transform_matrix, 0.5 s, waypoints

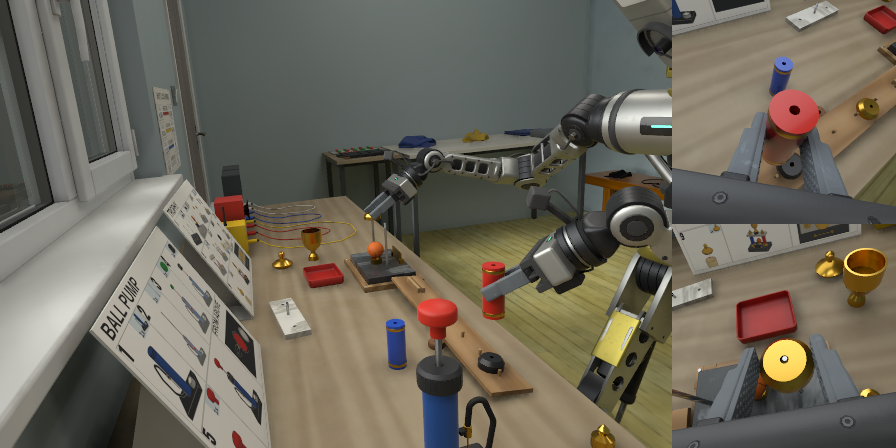R 416 -578 152, 80 -16 -58, -20 -98 -1, 44. L 526 33 169, 45 -69 -58, -84 -54 0, 29. Base. Camera 994 579 463, -37 -90 -25, -91 40 -8
right matrix: 0.571 -0.202 0.796 0.416 -0.124 -0.979 -0.160 -0.578 0.812 -0.007 -0.584 0.152; gripper: 0.044
left matrix: 0.312 -0.839 0.446 0.526 -0.484 -0.544 -0.685 0.033 0.817 -0.002 -0.576 0.169; gripper: 0.029
base: 0.000 0.000 0.000

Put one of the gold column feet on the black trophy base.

right matrix: 0.571 -0.202 0.795 0.416 -0.124 -0.979 -0.160 -0.578 0.811 -0.007 -0.584 0.102; gripper: 0.034
left matrix: 0.312 -0.839 0.446 0.526 -0.484 -0.544 -0.685 0.033 0.818 -0.002 -0.576 0.169; gripper: 0.019
